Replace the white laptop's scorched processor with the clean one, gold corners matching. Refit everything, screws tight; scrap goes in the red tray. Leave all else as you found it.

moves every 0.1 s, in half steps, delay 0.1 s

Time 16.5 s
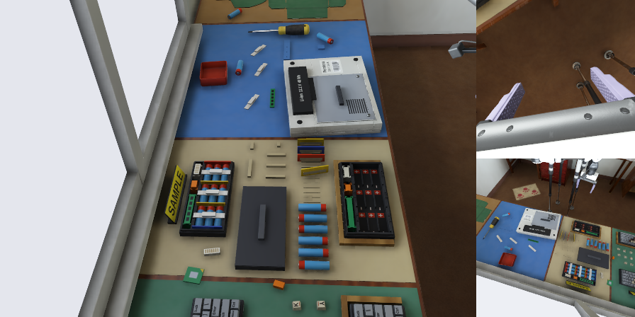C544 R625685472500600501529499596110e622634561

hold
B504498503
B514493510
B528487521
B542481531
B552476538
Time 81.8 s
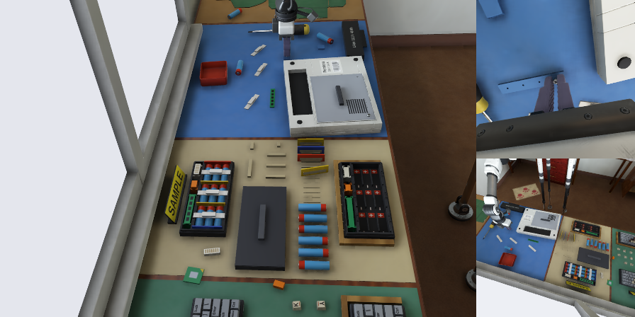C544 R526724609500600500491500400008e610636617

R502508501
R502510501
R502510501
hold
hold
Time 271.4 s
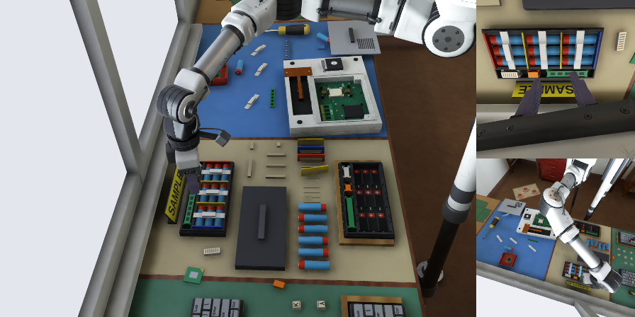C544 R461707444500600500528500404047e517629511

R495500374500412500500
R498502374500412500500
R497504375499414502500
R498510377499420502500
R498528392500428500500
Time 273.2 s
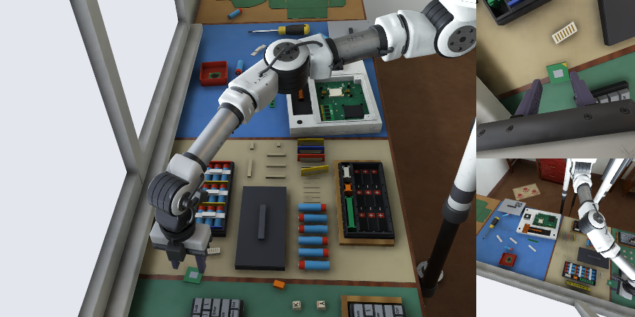C544 R459721402500600500597500476047e516645469

R503518500500498500500
R502522501
R500522500
R500522500
R500520500
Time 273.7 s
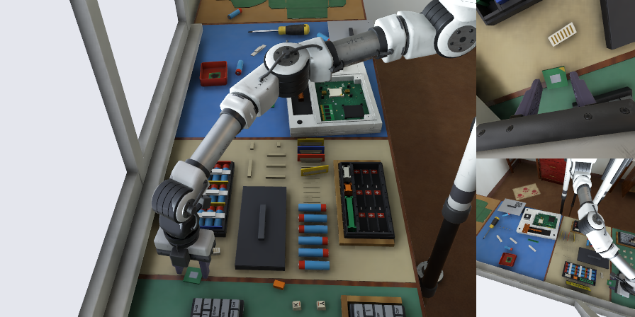C544 R460726402500600500597500477047e517648469

hold
R500504500
hold
hold
R500504500501500498460
R500504500501500498460
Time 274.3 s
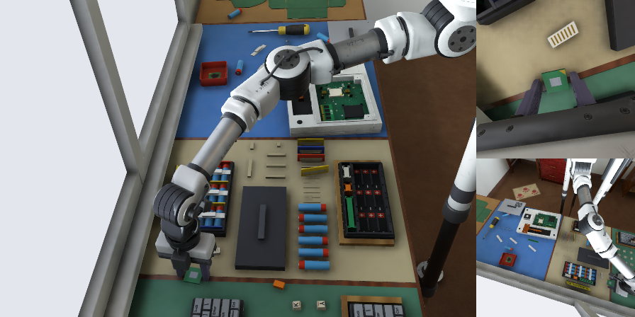C544 R460727402500600500597500477047e517648468

R500504500500500500460
hold
R500504500498500499462
hold
R501498498
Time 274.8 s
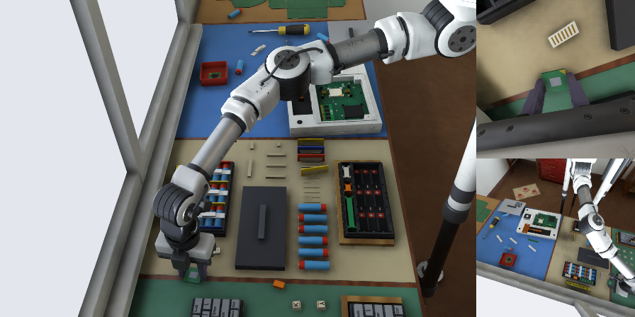C544 R460727402500600500597500477036e517649468

R501488498
R500464500500504500500
R499438502500508500500
R502416507500516500500
R510400516500526500500
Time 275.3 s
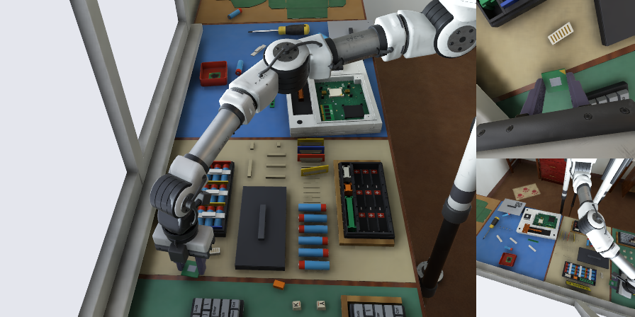C544 R460717402500600500596500471036e516643471

R523408541500534500500
R539438571500538500500
R551472594500538500500
R557490602501538498500
R558498604500538497500
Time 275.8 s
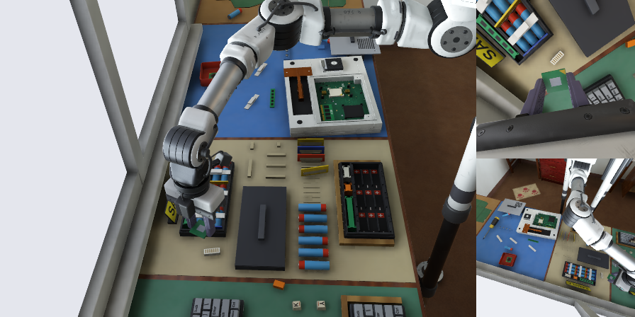C544 R470703419499600500582501443036e514630496

R560500605500538497500
R559500606500536500500
R559500606500536500500
R559500606500538500500
R560502605500538497500
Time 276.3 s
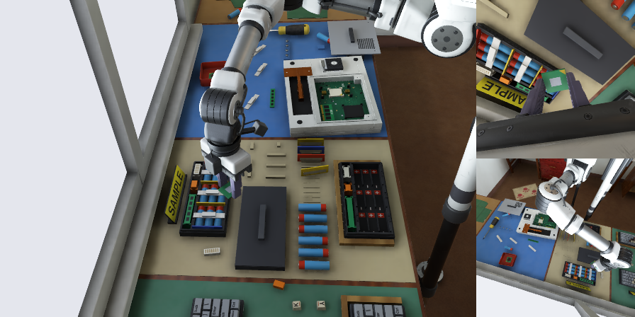C544 R485704446499600500560500420036e522623524

R560500605500538497500
R557500605501538498500
R554500600500534500500
R549500587500530500500
R536500563500522500500
